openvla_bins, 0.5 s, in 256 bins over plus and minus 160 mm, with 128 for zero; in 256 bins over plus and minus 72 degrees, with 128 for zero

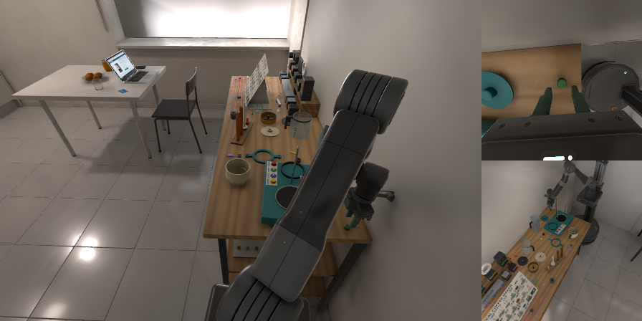R 413 222 861, 0 76 65, -4 65 -76, 36. Base. Camera 780, 0 -77 -64

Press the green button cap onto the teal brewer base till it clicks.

128 149 145 128 128 128 83 128 128 128
